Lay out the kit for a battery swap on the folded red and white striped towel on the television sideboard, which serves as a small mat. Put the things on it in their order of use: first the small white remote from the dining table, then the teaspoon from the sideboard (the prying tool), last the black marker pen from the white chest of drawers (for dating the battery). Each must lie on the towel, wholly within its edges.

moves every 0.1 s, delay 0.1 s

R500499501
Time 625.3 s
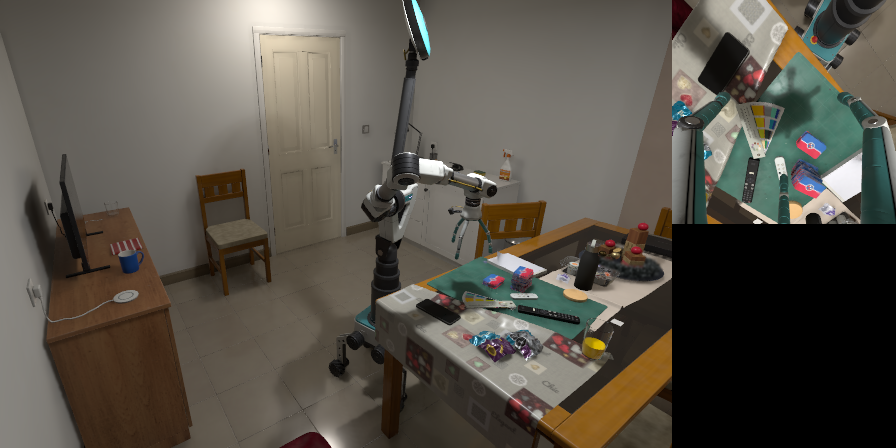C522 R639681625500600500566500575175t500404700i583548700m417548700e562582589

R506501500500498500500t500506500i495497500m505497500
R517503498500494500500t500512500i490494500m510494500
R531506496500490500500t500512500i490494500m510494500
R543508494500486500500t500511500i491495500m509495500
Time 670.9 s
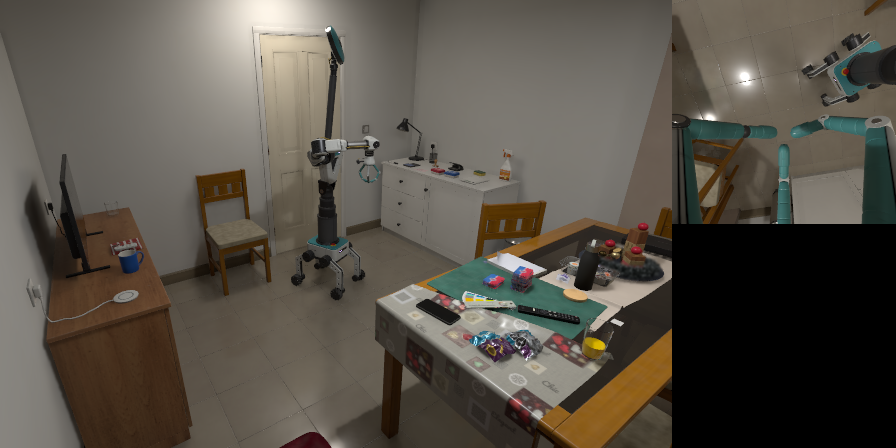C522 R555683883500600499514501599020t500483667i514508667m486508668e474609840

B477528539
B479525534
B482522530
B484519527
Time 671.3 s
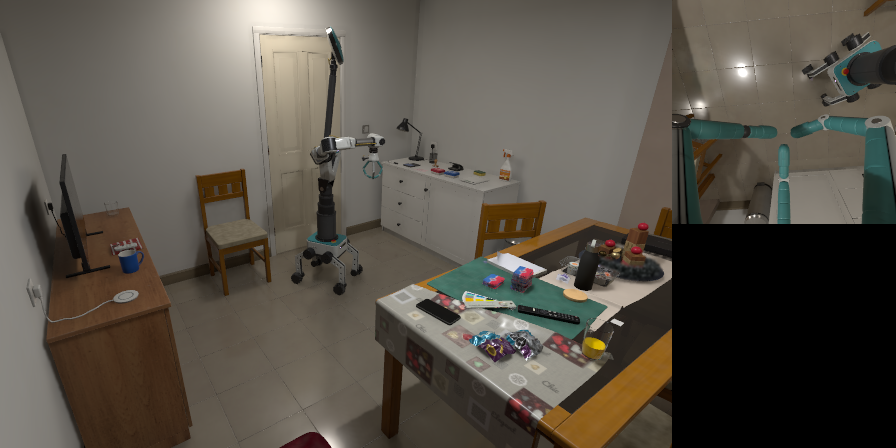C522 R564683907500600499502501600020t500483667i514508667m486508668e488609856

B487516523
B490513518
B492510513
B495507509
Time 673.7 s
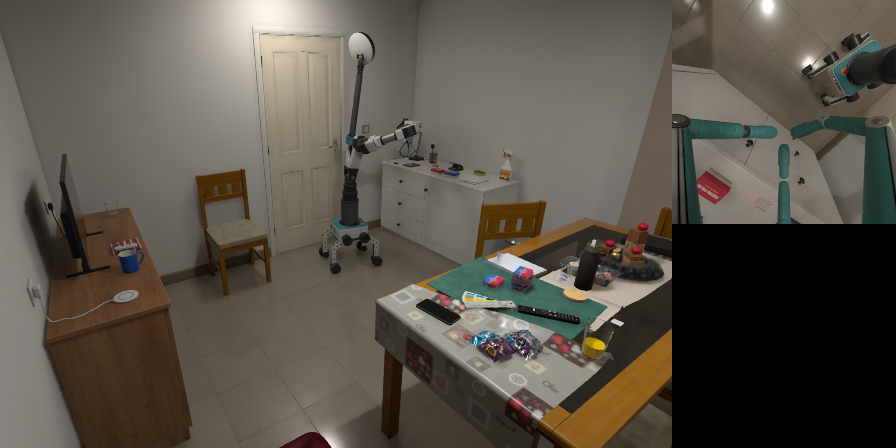C522 R654683999500600500429501570020t500483667i514508667m486508668e636609991

B531551566
B529546561
B526541555
B523536547
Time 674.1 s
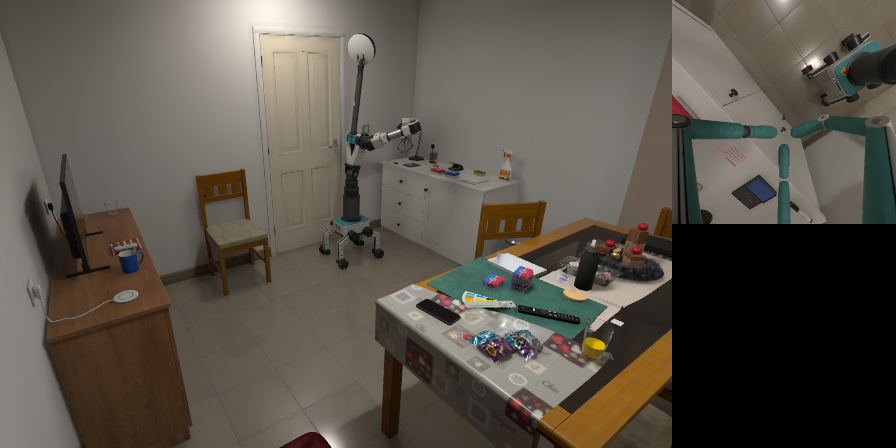C522 R655683999501600499416501555020t500483667i514508667m486508668e656609999

B519530539
B515523532
B511517524
B508511515
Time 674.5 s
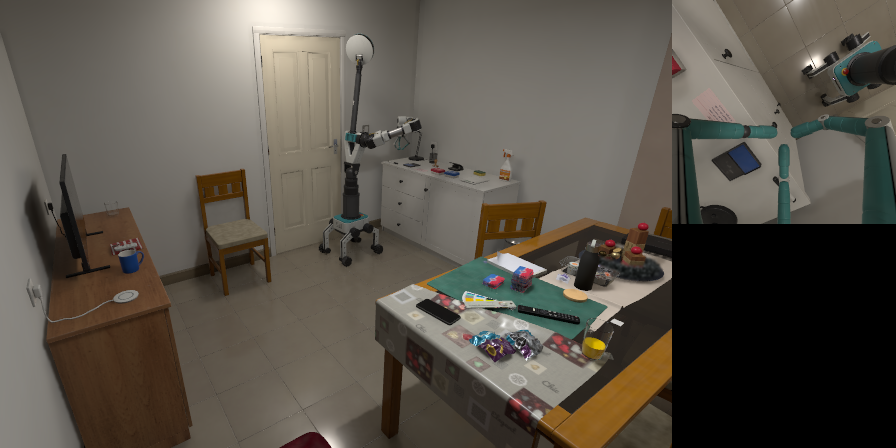C522 R651683999501600500411501545020t500483667i514508667m486508668e663609999

hold
hold
hold
hold
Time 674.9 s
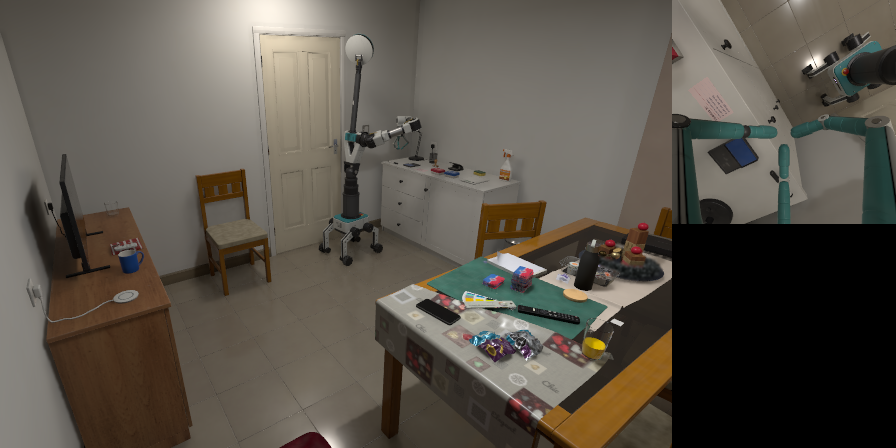C522 R650683999501600500410501544020t500483667i514508667m486508668e664609999

hold
hold
hold
hold
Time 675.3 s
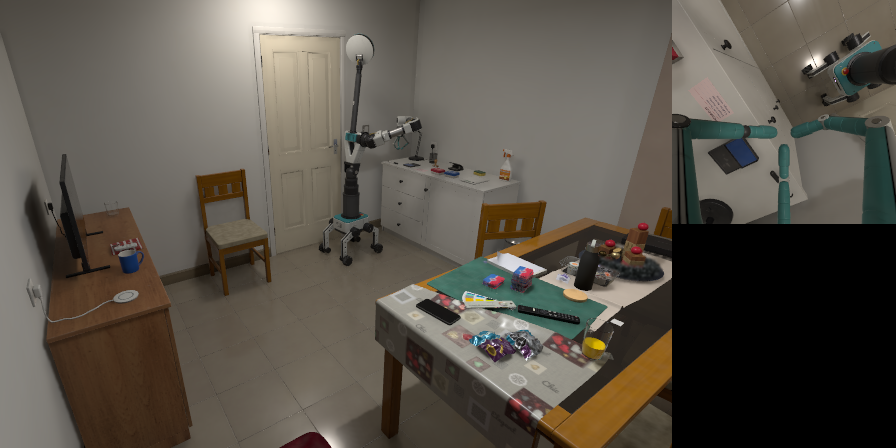C522 R650683999501600500410501544020t500483667i514508667m486508668e664609999

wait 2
Rt500497504i502501504m498501503
Rt500480519i516509519m484509518
Rt500451531i541524531m459524531
Rt500434526i552530527m448530527
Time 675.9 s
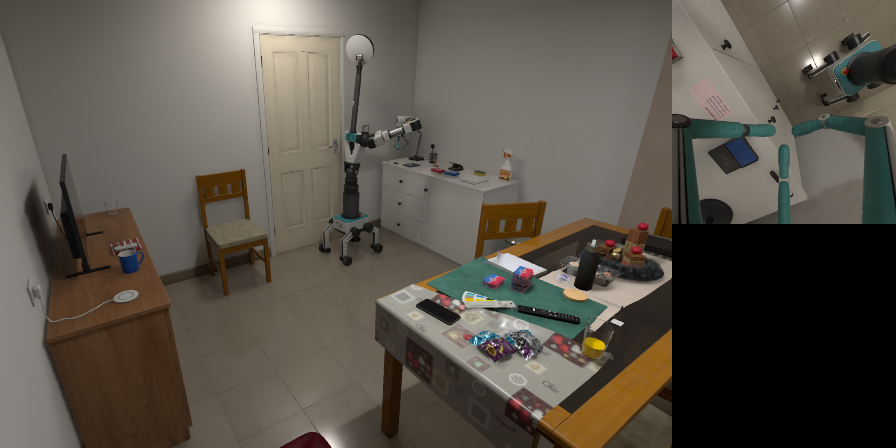C522 R650683999501600500410501544031t500477674i519511674m481511674e664609999

Rt500446512i545526513m455526513
hold
Rt500490499i514508499m485508499
hold
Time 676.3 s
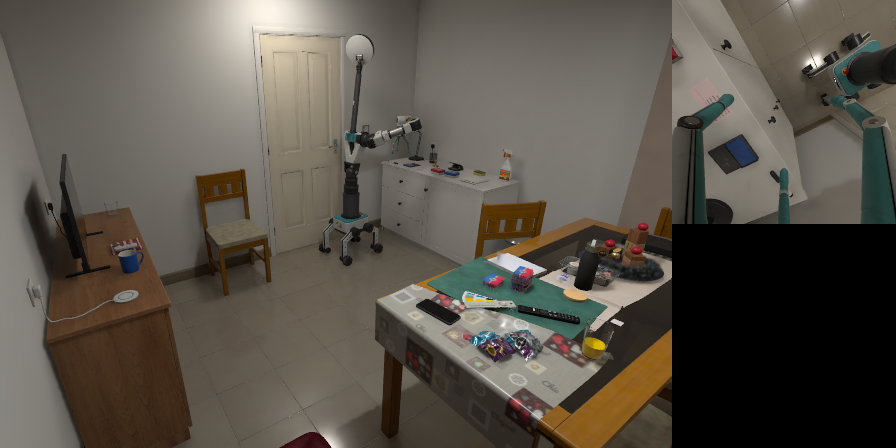C522 R650683999501600500410501544167t500407700i576544701m424544701e664609999

hold
R497502511499494499500t500505500i495497500m507497500
R496506524499488498500t500511500i490494500m511494500
R495510539498480496500t500511500
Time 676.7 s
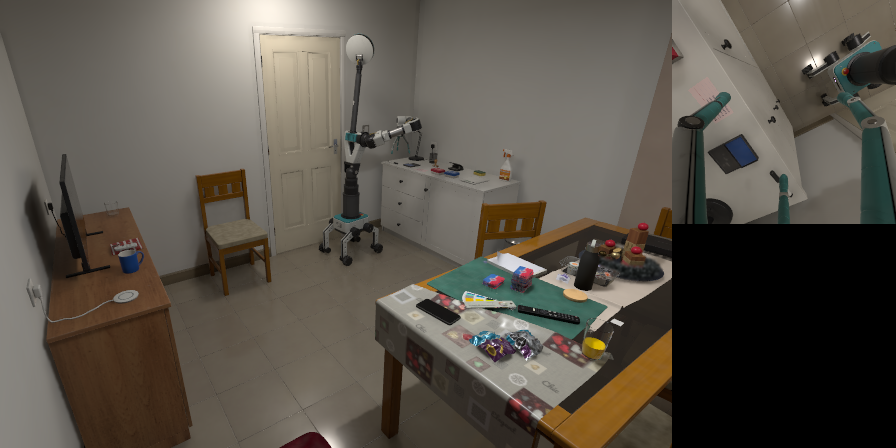C522 R650683999501600500409501542175t500405700i582547700m418547700e664609999

R494513549498475495500t500511499i492495499m509495499
R493515556498471494500t500511500i491495500m509495500
R493517560499468494500t500511500i491495500m510494500
R493518562500467494500t500512500i490494500m510494500e494503560
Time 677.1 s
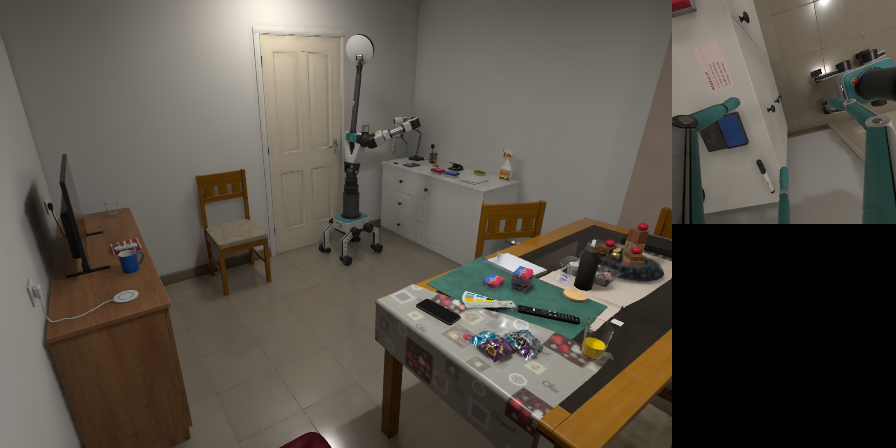C522 R649687999506600498402506516145t500421699i569540700m432539699e665608999

R493517562501467493500t500511500i491495500m510494500e492504555
R493517561501467493500t500512500i491495500m510494500
R493517561502467493500t500512500i490494500m510494500
R494518561503467493500t500512500i490494500m510494500
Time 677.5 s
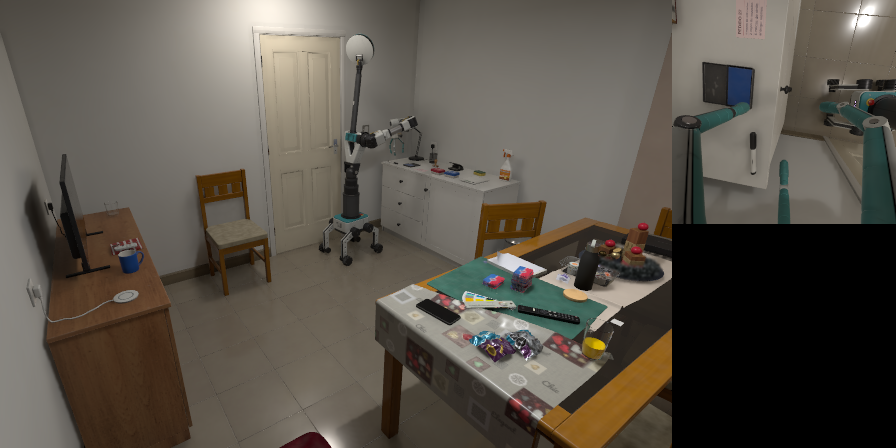C522 R648694999513599501404513477116t500436700i557533700m445532700e662609999

R494518561503468494500t500512500i490494500m510494500
R494518560503474495500t500512500i490494500m510494500
R494520559503482496500t500512500i490494500m510494500
R495525551t500512500i490494500m510494500
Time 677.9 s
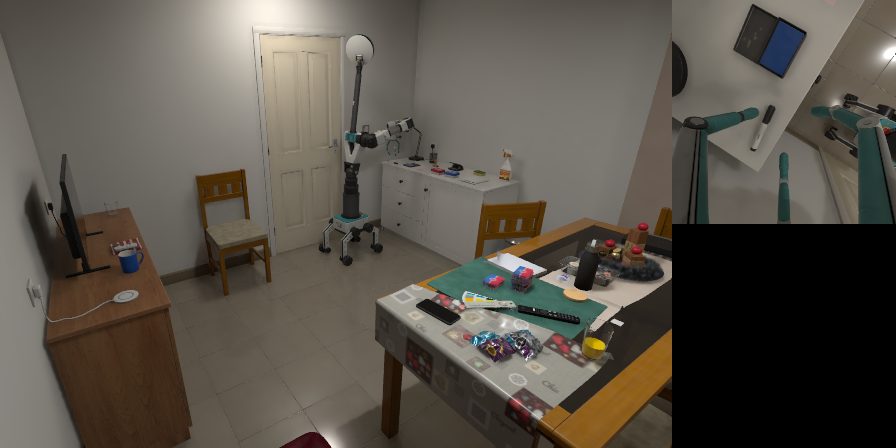C522 R647700999518598509420520444086t500452700i544526700m457524700e658614999

R496530541t500512500i490494500m511494500
R497531524t500505500i489494500m510495500
R498528511t500505500i495497500m505498500
R499517503i495497500m503498500
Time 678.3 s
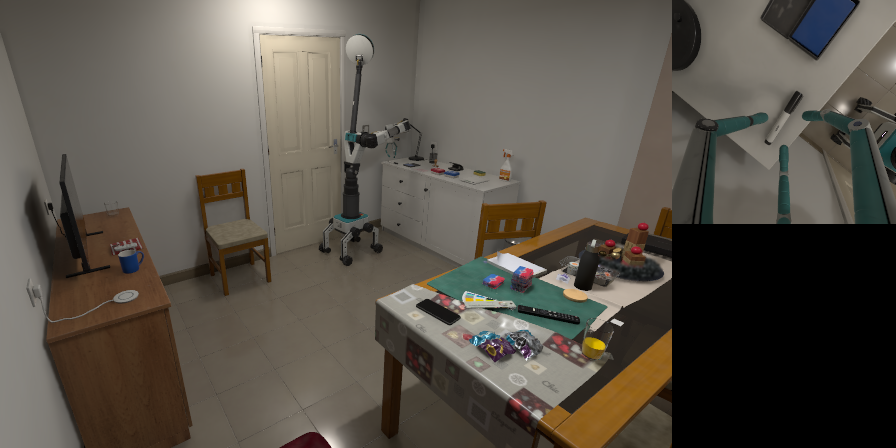C522 R646710999519598511425522438057t500466700i532518700m470517700e653622999

R499508500t500507499i494497499m506496499
Rt500501500i498499500m501499500
hold
hold
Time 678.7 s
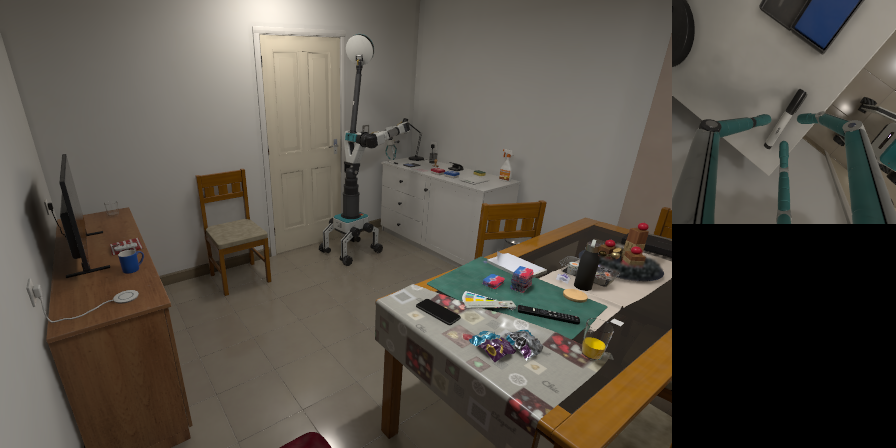C522 R646715999519597512425523438046t500471699i526515700m475514699e654624999

hold
R498510502
R498520505499500500500
R498526505
R499524503
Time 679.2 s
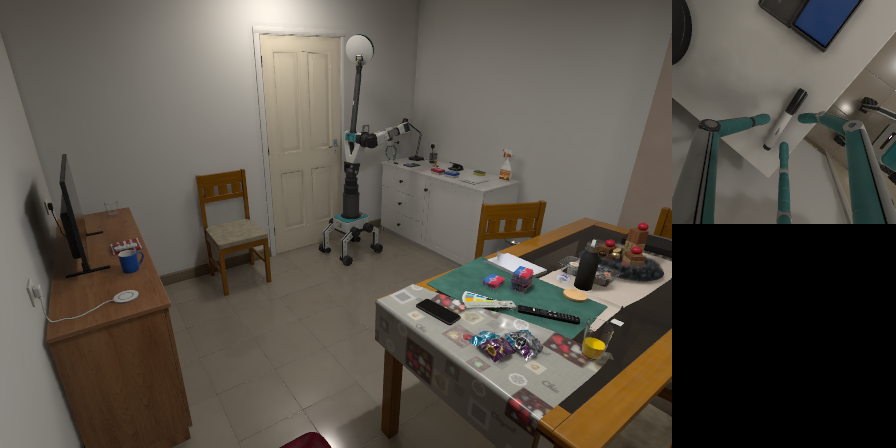C522 R645718999519597512425522438049t500469700i527515700m473515700e653626999

R498518501
R498513500
R499507500
hold
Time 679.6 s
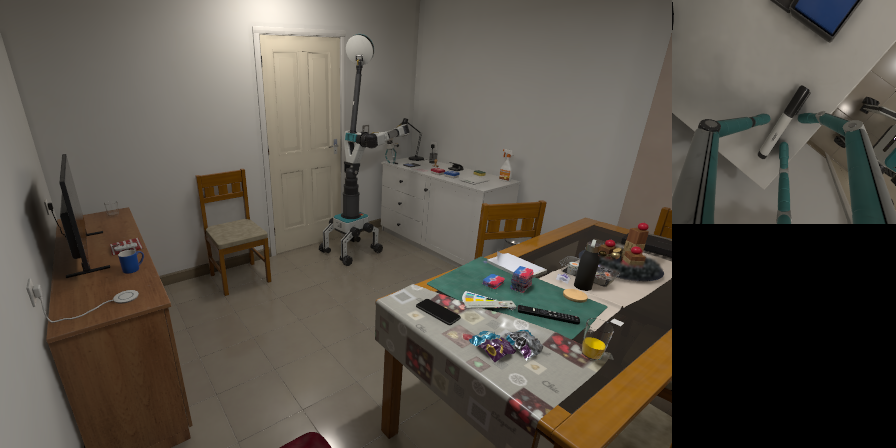C522 R645725999519598511425522438049t500469700i527515700m473515700e653630999

hold
Rt500503500i497498500m502499501
Rt500505500i495497500m504498501
Rt500505500
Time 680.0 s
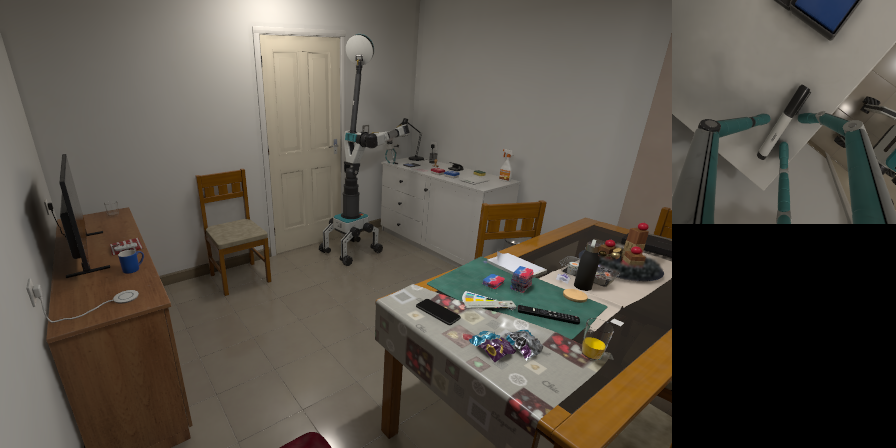C522 R645725999519598512425522438048t500470700i526515700m474515699e653631999

Rt500505500i495497500m504498500
Rt500505500i495497500m505498500
Rt500505500i495497500m505498500
Rt500505500i495497500m504498500
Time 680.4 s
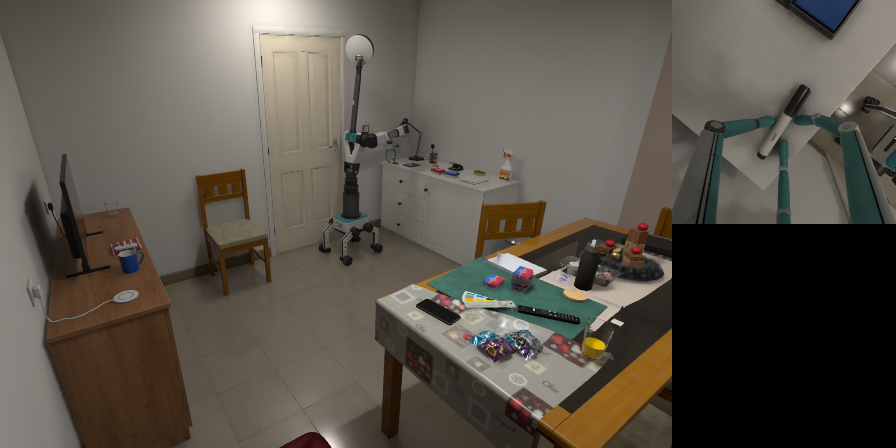C522 R645726999519598512425522438035t500477700i520511700m478512699e653631999

Rt500505500i495497500m504498500
Rt500505500i495497500m504498500
Rt500501500i495497500
Ri495497499m504498500
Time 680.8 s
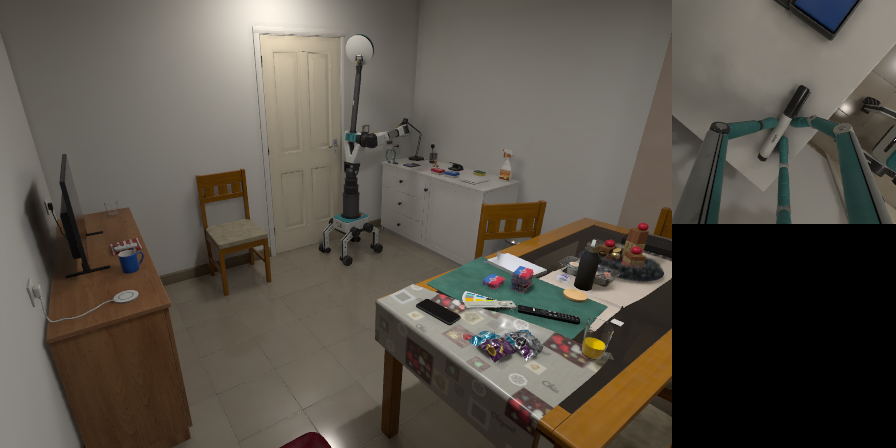C522 R645726999519598512425522438024t500482700i515509700m483509699e653631999

Ri494496499m504498500
Ri494496499m504498500
Rm504498500
Ri495496499m504498500
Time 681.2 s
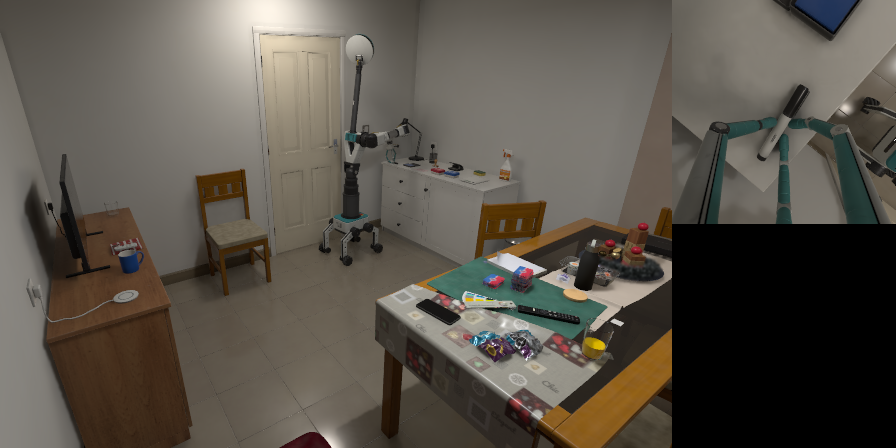C522 R645726999519598512425522438019t500480700i510507700m487508699e653631999

Ri495496499m504498500
Ri495496499m504497500
Rt500502499i495496499m504497500
Ri495496499m505497500
Ri495496499m501499499
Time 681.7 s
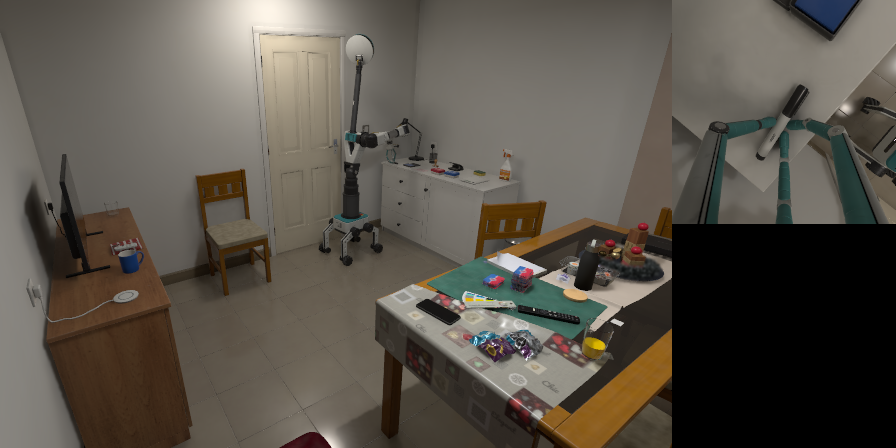C522 R645726999519598512425522438015t500479700i508506700m491506700e653631999

Rt500505498i497497498m503498498
Rt500510497i492494496m507495496
Rt500513496i488491494m512492495
Rt500513496i487489494m512491495
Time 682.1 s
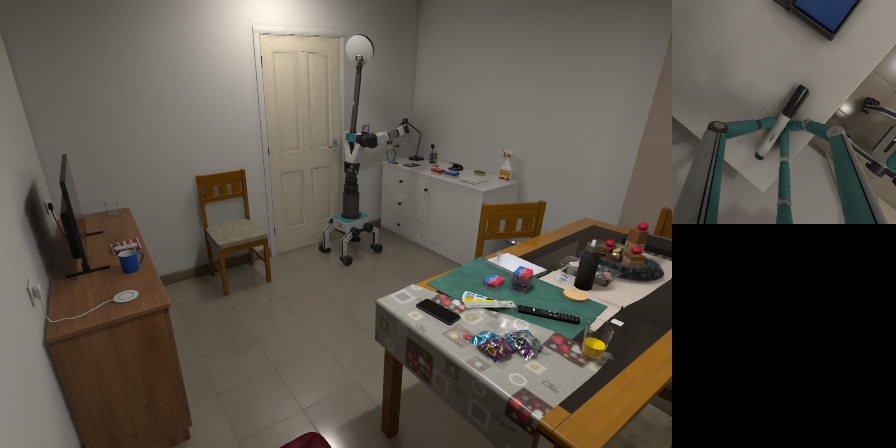C522 R646726999519598512425522438010t500480699i504505699m494505698e653631999

R498498500i489489494
R498495500m510492496e499496500
R498490500
R499482500
R499475498
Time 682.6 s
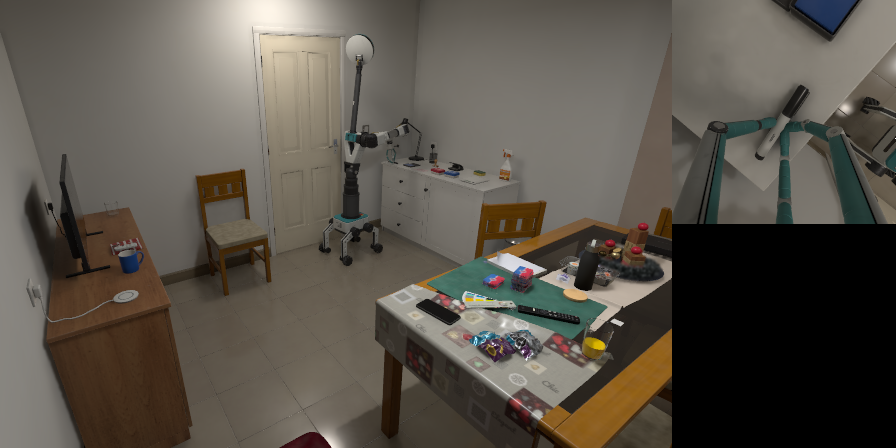C522 R645725999519597512425522438009t500480699i504505699m495504699e653629999

R500467486
R500463472i490489494m509491495
R502463457500503501500
R502468446499507501500
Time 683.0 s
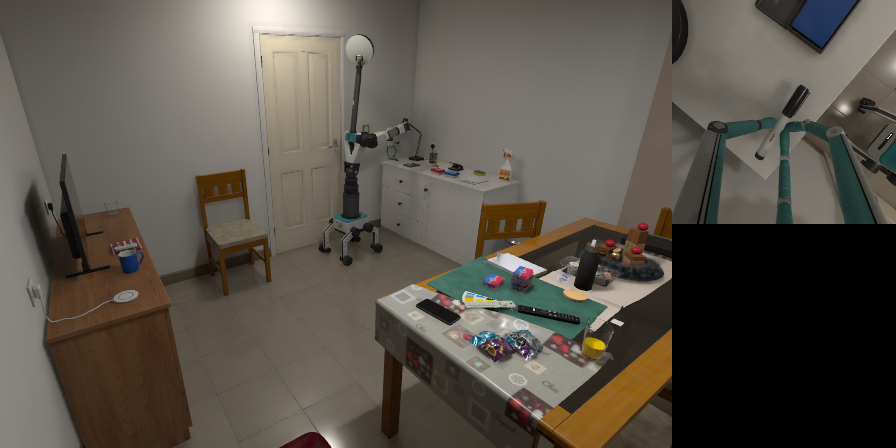C522 R646715999519597512425522438009t500480699i504505699m495504699e655623999

R503473441498518503500
R503476439498528505500
R504477439497536507500i491488495m508491496
R504478438497540507500e511486454
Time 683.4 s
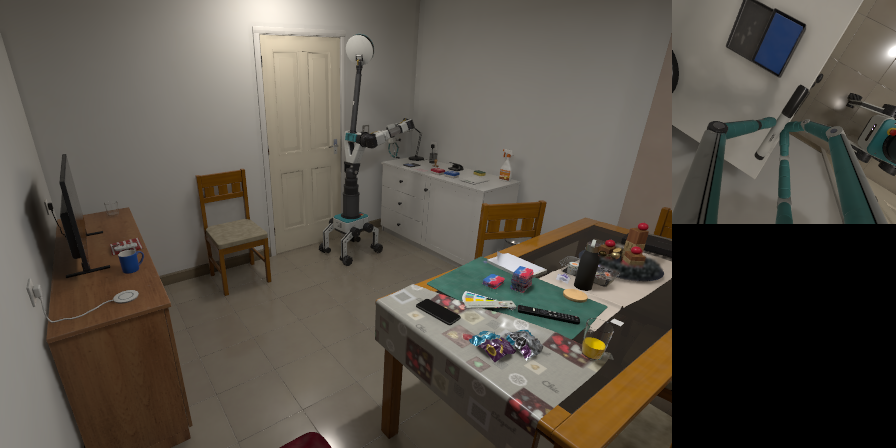C522 R647705999518598508414520452009t500480699i504504699m495504698e661616999

R504478438498541507500e510487450
R504477438499541507500e509489445
R504477437500540507500e508492438
R504478437501540507500
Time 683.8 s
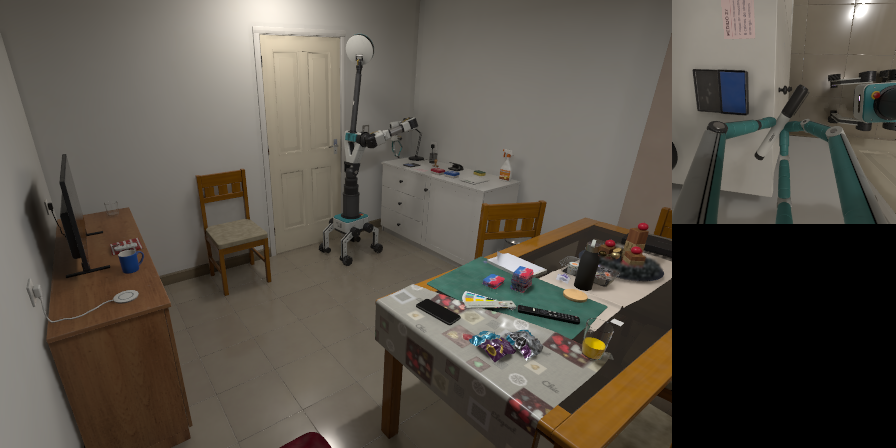C522 R649698999512599500401512497009t500480699i505504699m494504698e664611999

R504479441501537507500
R503480447501534506500
R502484457501528505500
R501488467501521503500
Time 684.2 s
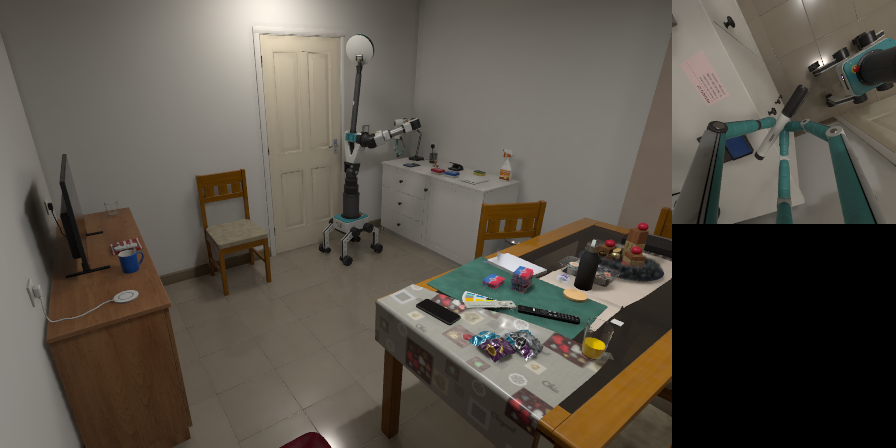C522 R650691999503600499409503541009t500480699i505504699m494504698e666610999

R500492481501513502500i492488495m507491497
hold
hold
R498499500499500500500
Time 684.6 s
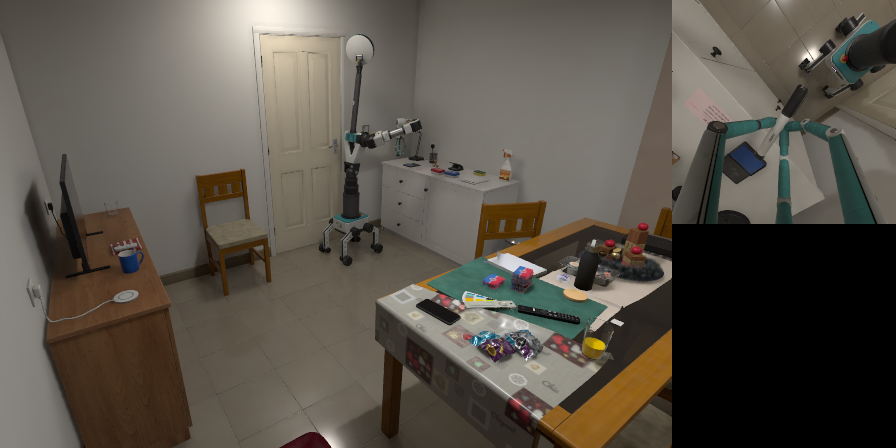C522 R650688999500600501418500558009t500480699i505504699m494503699e665611999

hold
hold
hold
hold
Ri492488495m506491496 B498497496
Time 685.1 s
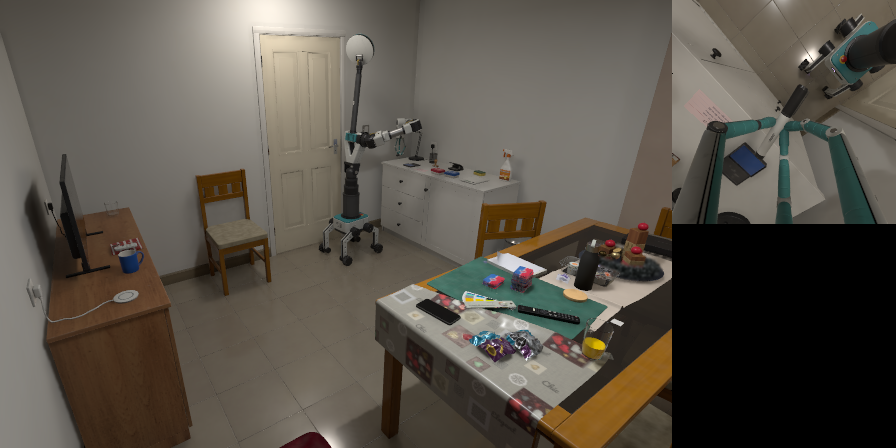C522 R650688999500600500418500558009t500479699i505504699m495503699e665611999

B495491488
B491483479
B487476471
B483470463
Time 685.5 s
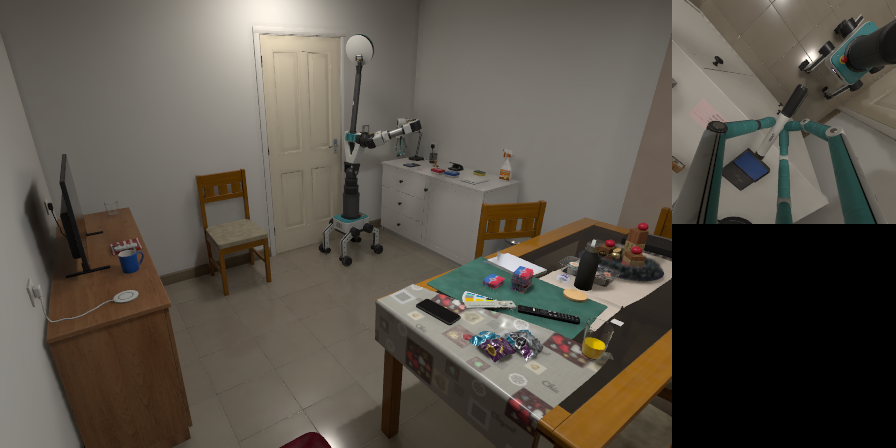C522 R652688999500600499420501561009t500479699i505503699m494503699e664611999

B479465455
B475460447
Rm505491497 B472455441
R499498499 B470451435
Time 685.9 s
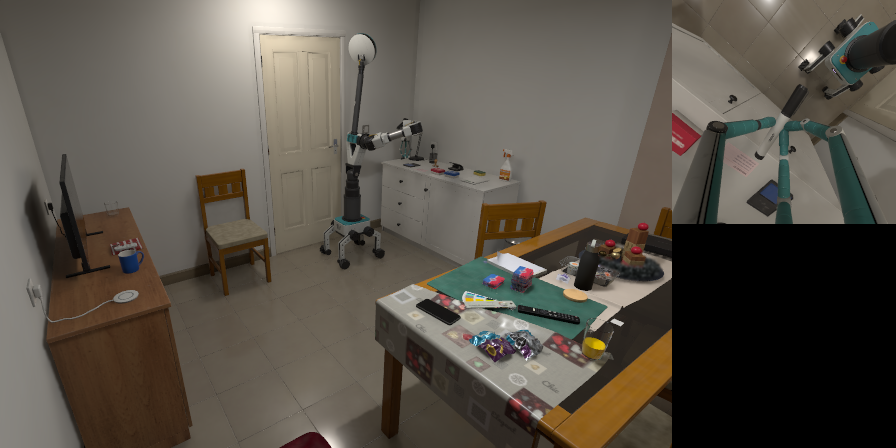C522 R658688999500600500429500571009t500479699i505503699m494503699e658611999

B467448430
B464445427
B463443424
B462441421
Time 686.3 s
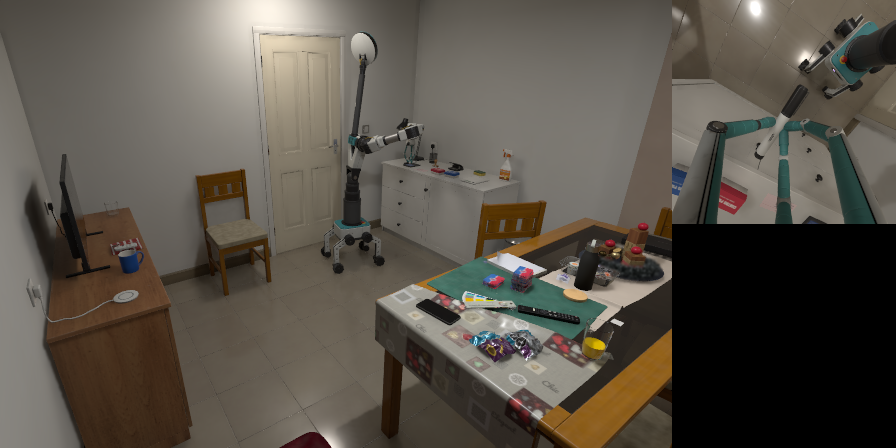C522 R658688999500600500445500584009t500479699i505503699m494503699e639611986

B461440420
B461440420
B462441421
B463442423
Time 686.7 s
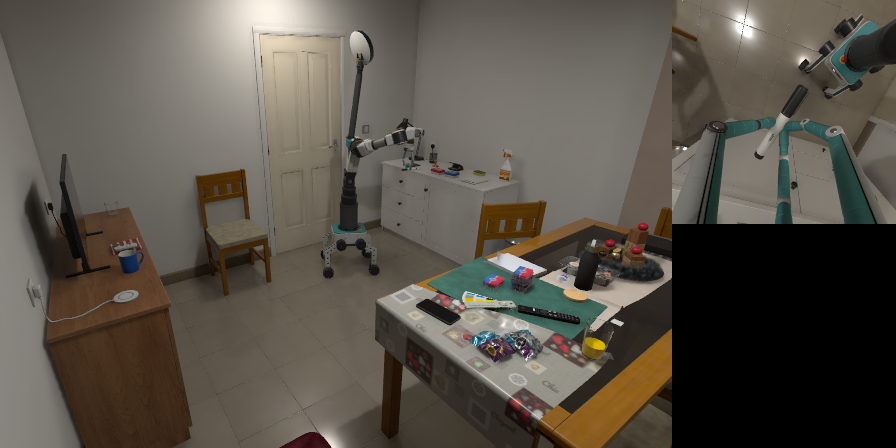C522 R644688999500600500467500594009t500479699i505503699m494503699e606611934

B464444425
B466447429
B469450434
B472454439
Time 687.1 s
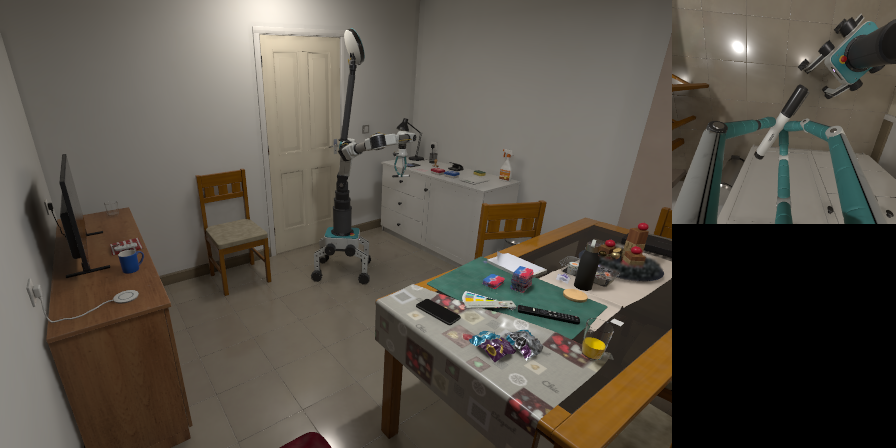C522 R619688962500600500489500599009t500479699i505503699m494503699e564611894

B474458445
B478464452
B482469460
B486475468
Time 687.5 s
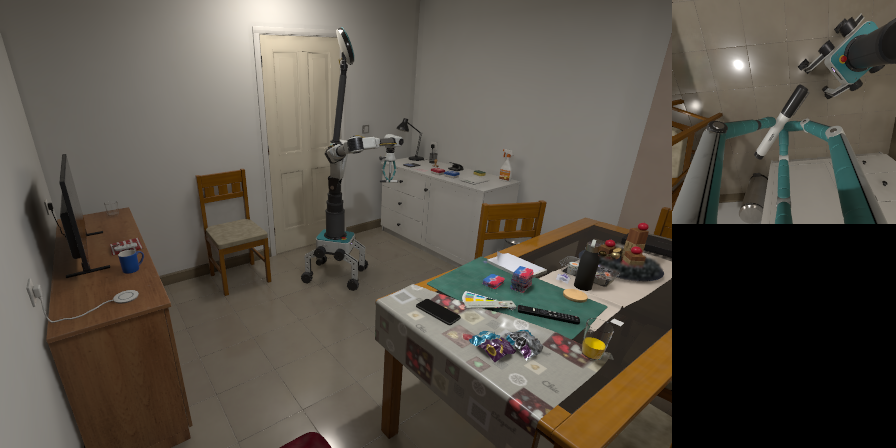C522 R592688928500600500506500600009t500479699i505503699m494503699e527611871

B489482476
B493489485
B497495493
B501497496
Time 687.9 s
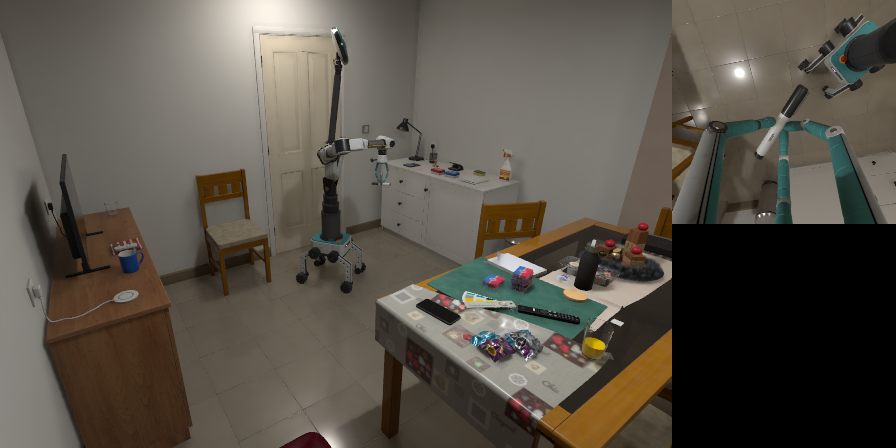C522 R579688915500600500514500599009t500479699i505503699m494503699e510610862

B505495493
B508490488
B511485482
B513481475
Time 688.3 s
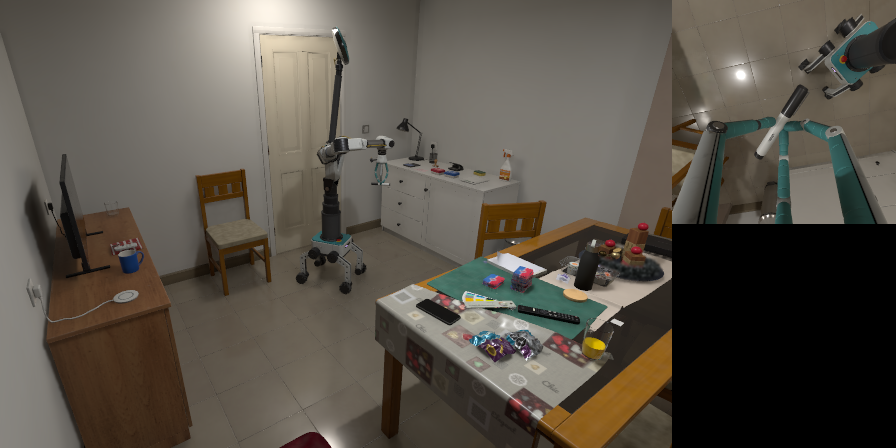C522 R578688911500600499516501599009t500479699i505503699m494503699e506611859

B516477469
B519473464
B522469459
B524466454
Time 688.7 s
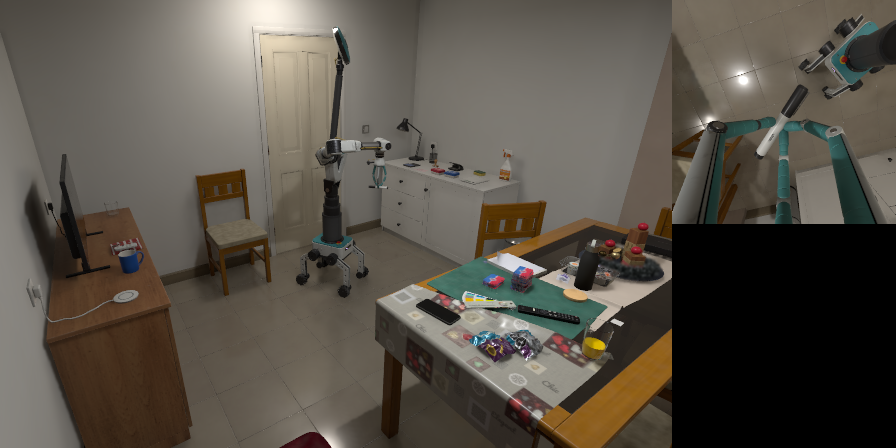C522 R571688891500600500525500597009t500479699i505503699m494503699e494611845

B527462449
B529458445
B531455441
B532452437
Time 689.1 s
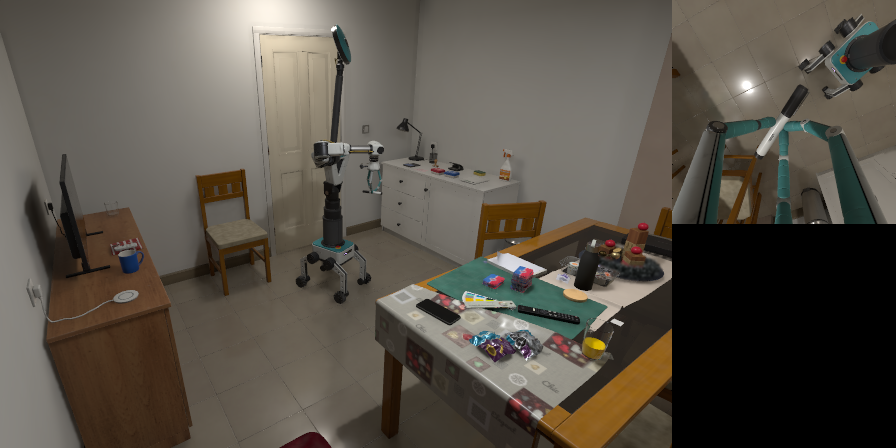C522 R558688859500600500539500592009t500479699i505503699m494503699e474611826

B534449433
B535446430
B537444427
B538442425
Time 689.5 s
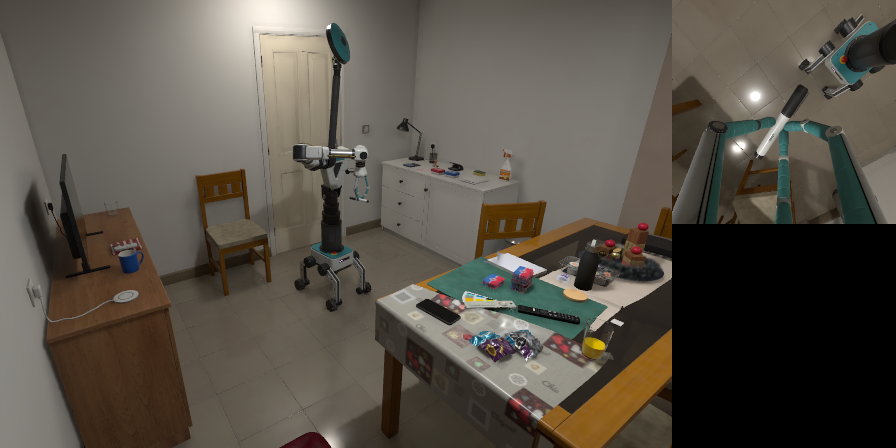C522 R532688822500600500557500582009t500479699i505503699m494503699e444611806

B539440423
B539439421
B540438419
B540438419
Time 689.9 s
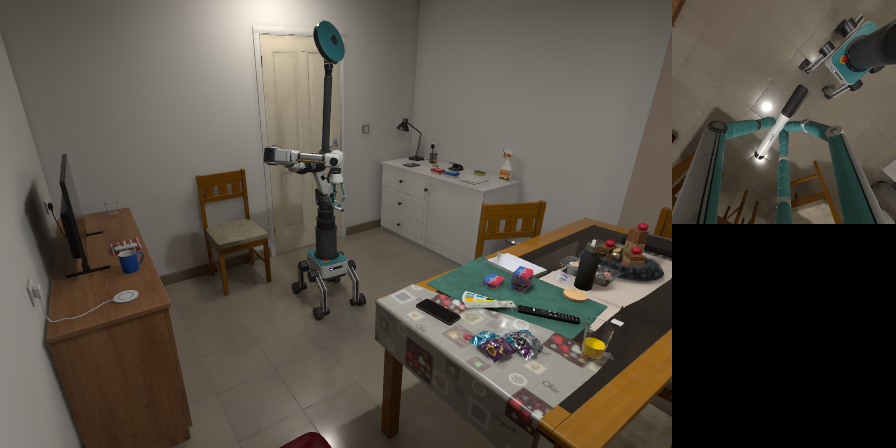C522 R493688785500600500574500567009t500479699i505503699m494503699e404611790

B540438419
B540438419
B541438419
B540438420
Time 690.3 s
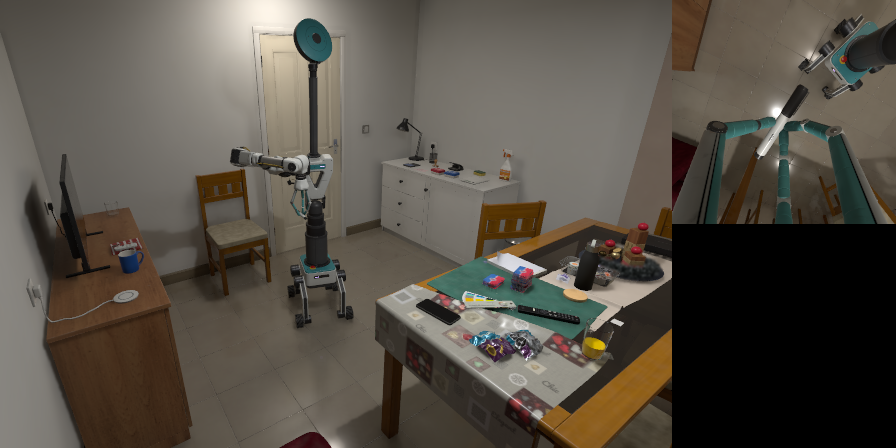C522 R445688758500600500588500547009t500479699i505503699m494503699e359611785

B539439422
B538441424
B537443426
B536445428
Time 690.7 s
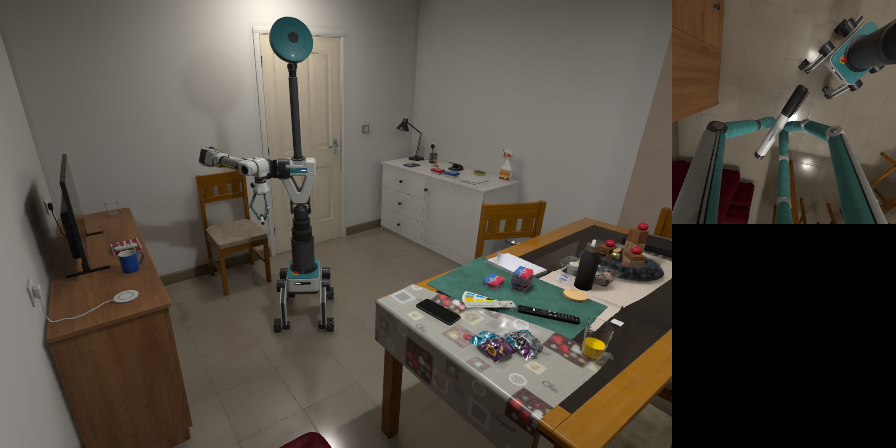C522 R392688744500600500597500524009t500479699i505503699m494503699e316611790

B535447431
B533450434
B531453438
B530456442
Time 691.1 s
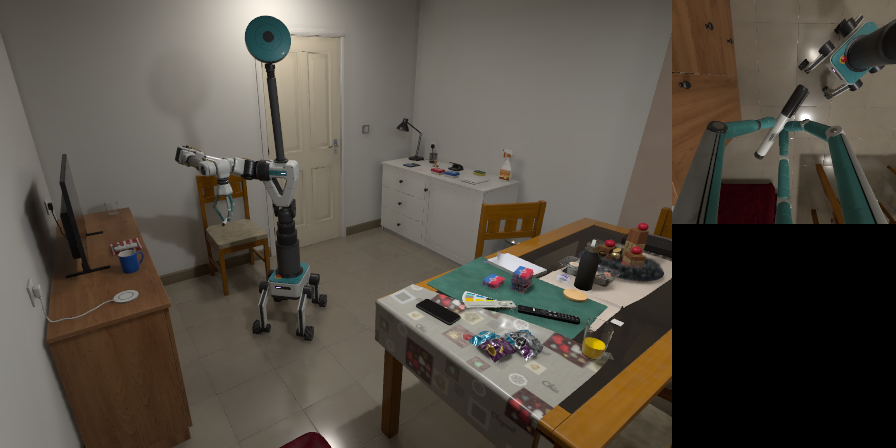C522 R344688741500600500600500504009t500479699i505503699m494503699e280611802

B528460446
B525463451
B523467456
B521471461
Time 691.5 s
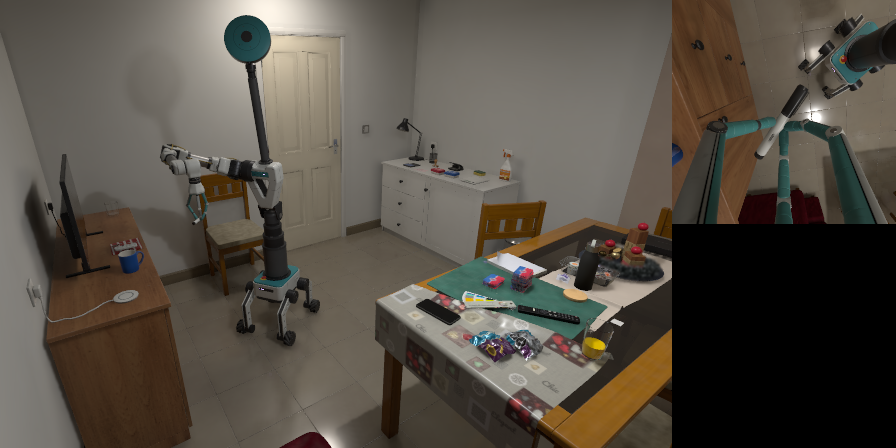C522 R307688747500600500599500487009t500479699i505503699m494503699e254611817

B518475466
B515479472
B512483477
B509487483
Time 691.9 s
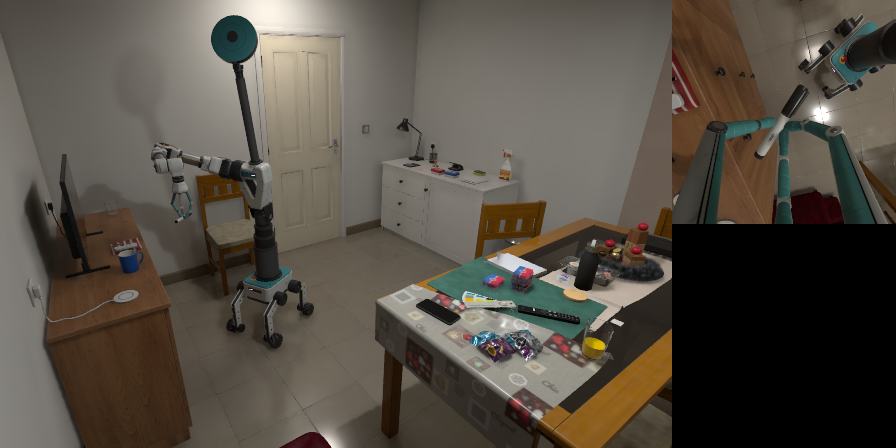C522 R284688754500600500597500477009t500479699i505503699m494503699e239611829

B506492489
B503496495
hold
hold
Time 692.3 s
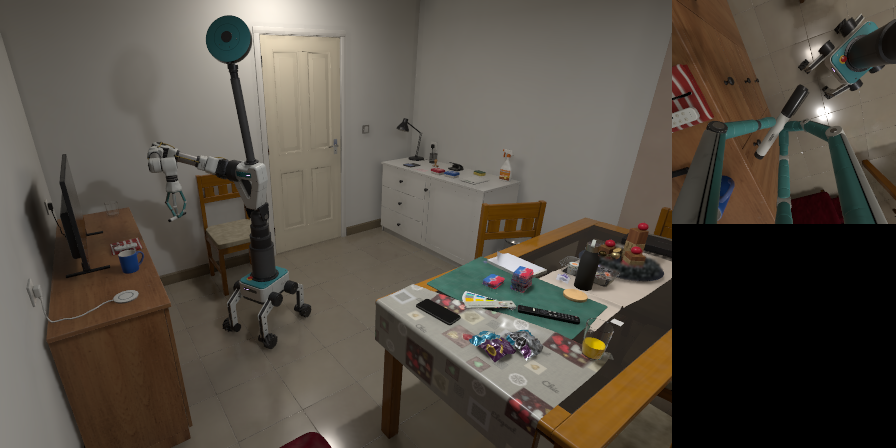C522 R276688757500600500596500473009t500479699i505503699m494503699e234611833

hold
hold
hold
R489502500500503500500
